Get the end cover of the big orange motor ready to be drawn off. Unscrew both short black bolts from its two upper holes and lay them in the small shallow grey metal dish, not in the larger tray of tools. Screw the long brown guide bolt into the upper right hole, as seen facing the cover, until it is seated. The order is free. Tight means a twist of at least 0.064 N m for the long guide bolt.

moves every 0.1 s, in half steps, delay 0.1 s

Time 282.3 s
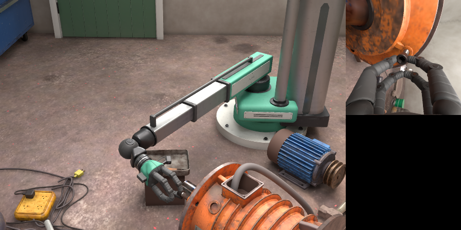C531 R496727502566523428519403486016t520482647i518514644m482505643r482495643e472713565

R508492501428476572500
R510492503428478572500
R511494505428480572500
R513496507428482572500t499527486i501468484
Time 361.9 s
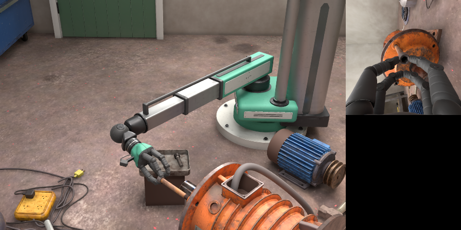C531 R486727526567523429491597523016t518487645i518518647m482505643r482495643e463713587

R499492490571524418500
R497494488571522418500i499465480
R497496490557516435500t500512495i499481492m500487493r500513493
R499500494529508469500t500501500i500501501m500499500r500501500
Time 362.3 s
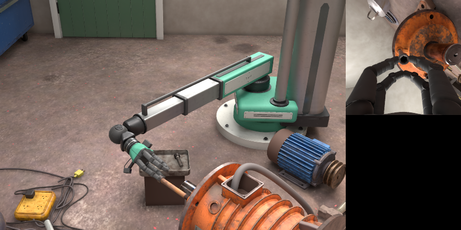C531 R485724524567518428550561562015t518486646i518517646m482505643r482495643e462713586

Rt500500499i500503501m500501500r500499500
Rt501499499i500504501m500502500r500498500
Rt501498499i500505500m500503500r500497500
Rt501496500m500510501r500491501
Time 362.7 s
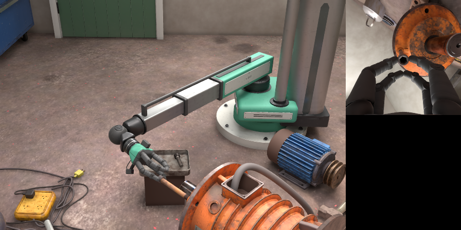C531 R485724524567518428556552565022t518482646i518520647m482507644r482492643e462713586

Rt500495501i500502500m500512502r500489502
Rt500494501m500511502r500489502
Rt500498501m500507502r500493502
Rt500501500m500504501r500495501
